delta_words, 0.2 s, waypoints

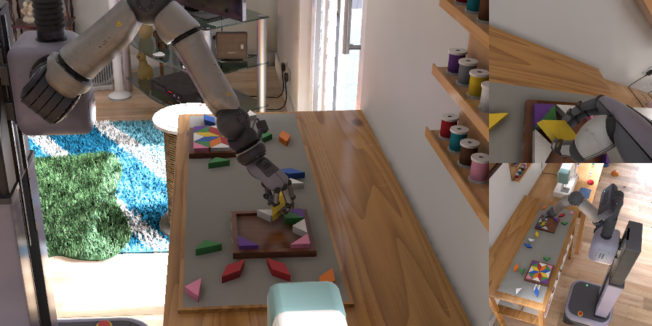R 65 775 1384, 6 98 18, 74 7 -67, 25, tips 13 19 105, 20 57 105, 6 57 105, -8 35 50. Base. Camera 839, 0 44 90, 100 1 0

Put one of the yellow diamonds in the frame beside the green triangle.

R right 1 near 2 cw 1 close 15t500507498i500497500m500497499r500500500 B500500500
